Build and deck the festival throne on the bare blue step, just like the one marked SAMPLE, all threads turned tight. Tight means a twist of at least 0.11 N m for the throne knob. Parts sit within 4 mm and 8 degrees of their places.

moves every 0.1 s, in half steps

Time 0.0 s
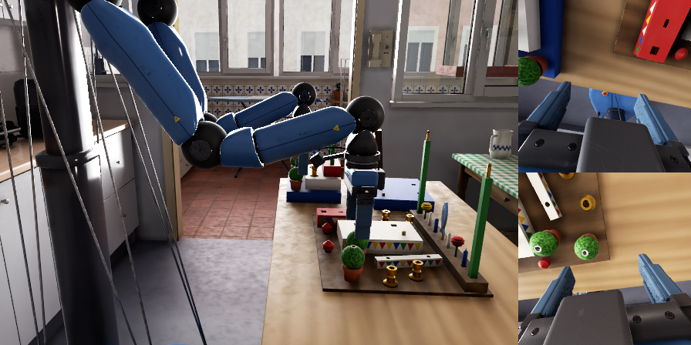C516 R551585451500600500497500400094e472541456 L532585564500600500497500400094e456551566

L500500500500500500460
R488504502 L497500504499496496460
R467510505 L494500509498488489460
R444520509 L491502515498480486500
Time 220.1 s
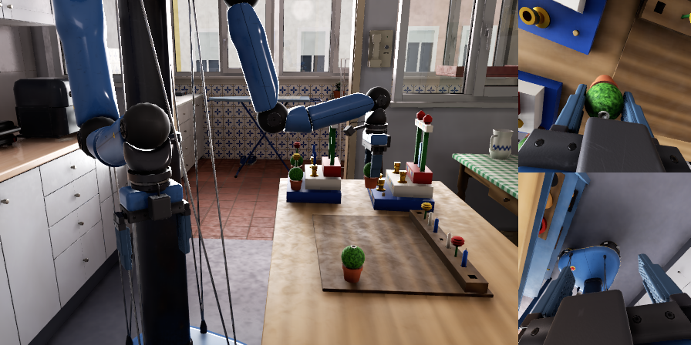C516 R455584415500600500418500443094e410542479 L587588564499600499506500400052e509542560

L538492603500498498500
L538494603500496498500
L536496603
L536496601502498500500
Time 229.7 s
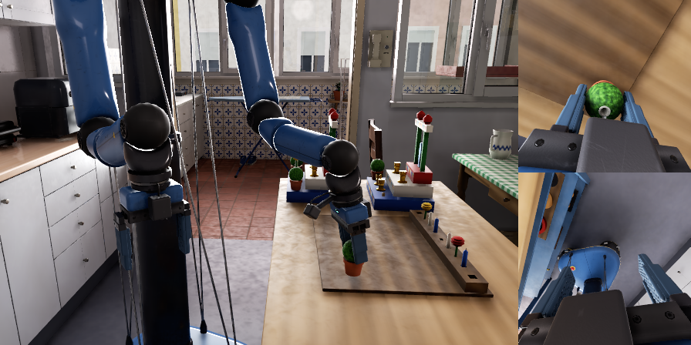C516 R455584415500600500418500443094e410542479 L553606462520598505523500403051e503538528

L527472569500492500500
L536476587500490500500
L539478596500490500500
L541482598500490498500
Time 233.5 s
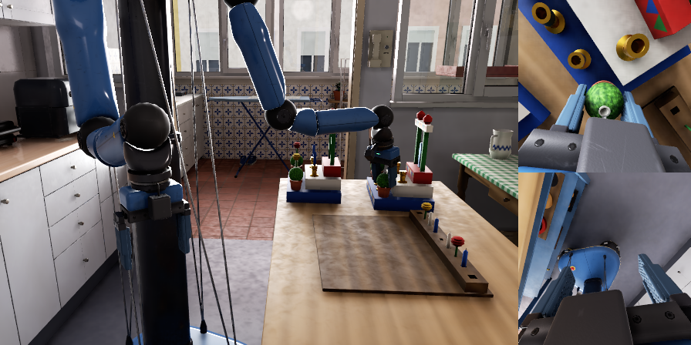C516 R455583415500600500418500443094e410542479 L603601582516598513560501420051e515540563

hold
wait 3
L500498500
hold
hold
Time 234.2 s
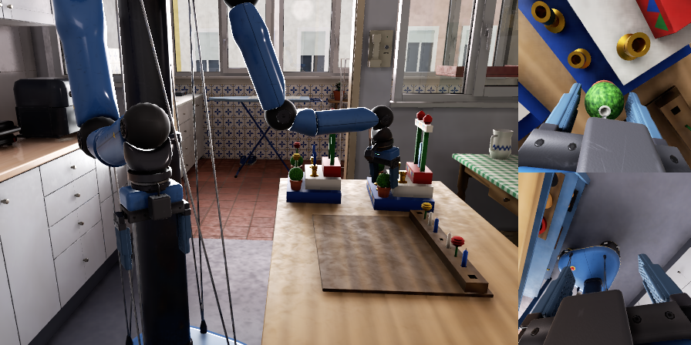C516 R455583415500600500418500443094e410542479 L603602582516598513560501420066e515540563

hold
L496474497
L493448493
L489438490
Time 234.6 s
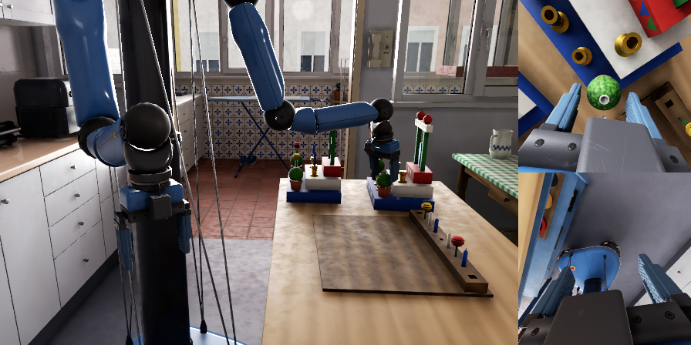C516 R455583415500600500418500443094e410542479 L602594581517598513560501420066e514540562

L490442486500500500460
L499460471500498500500
L508478451
L518494426502496498500
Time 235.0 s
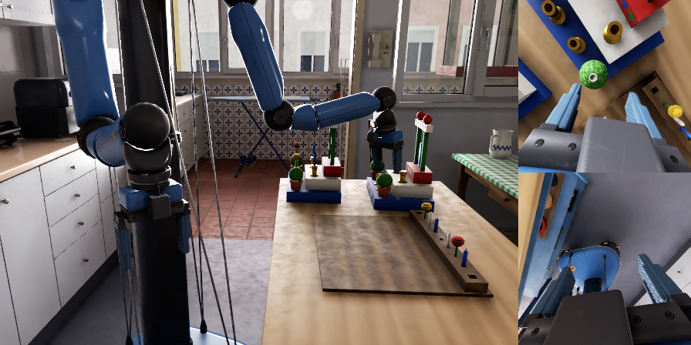C516 R455583415500600500418500443094e410542479 L603586572517598514561501421063e514541560

L525504407
L528508401500496498500
L528512401500494498500
L528516403500494498500
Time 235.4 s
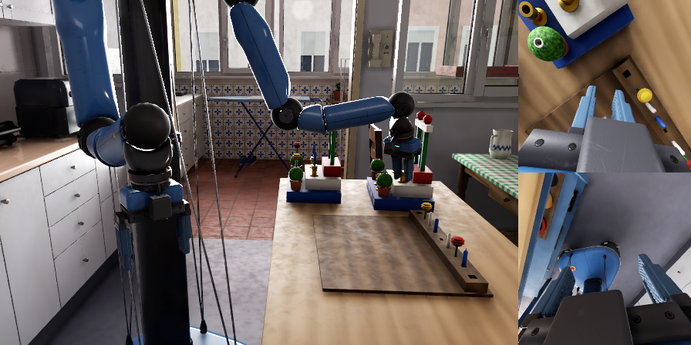C516 R455584415500600500418500443094e410542479 L609589550517597516564501424026e519538554

L526518405500496498500
L528522405500496498500
L529526410500496498500
L527530419499496496500
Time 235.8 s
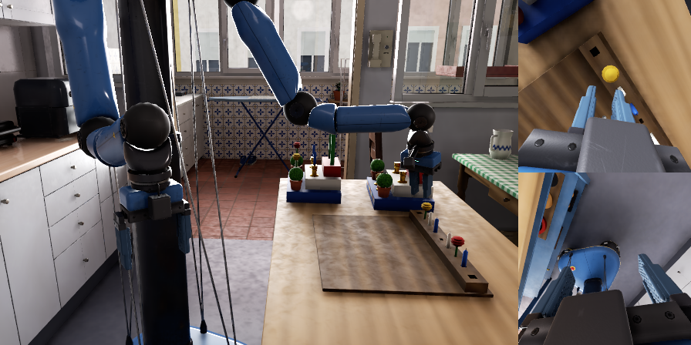C516 R455583415500600500418500443094e410542479 L615594532518597518567501426026e528534545

L523532433499496496500
L516534462
L510532489
L504518501500500500500
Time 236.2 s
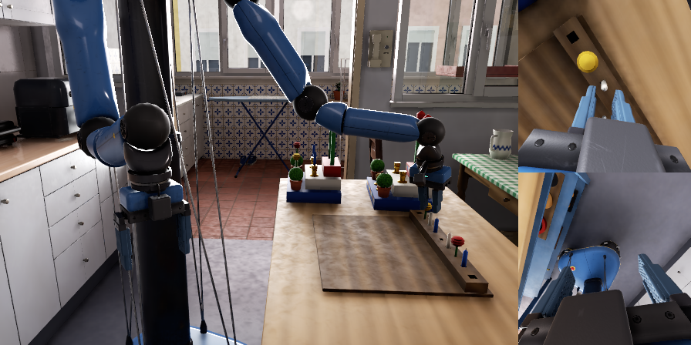C516 R455584415500600500418500443094e410542479 L619601522519597518568500427026e534529540

L502504502
hold
hold
L503512505
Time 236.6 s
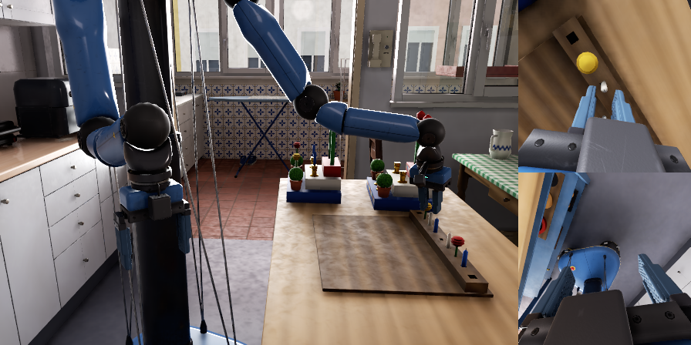C516 R455583415500600500418500443094e410542479 L619602523519597518568500427026e535529540

L505526507
L505530507
L507528505
L505522505
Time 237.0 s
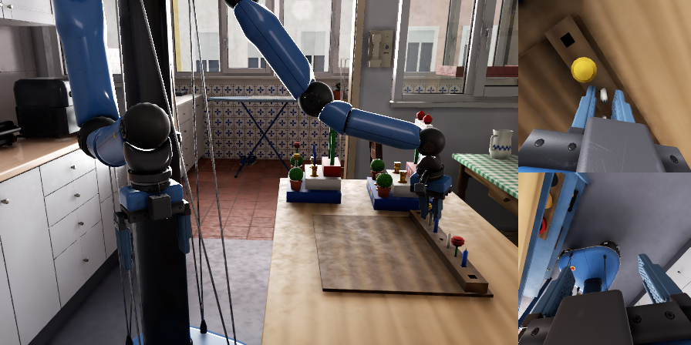C516 R455583415500600500418500443094e410542479 L620609524519597518568500427026e538526540

L501516504
L502508502
hold
hold
L498500500500500500474
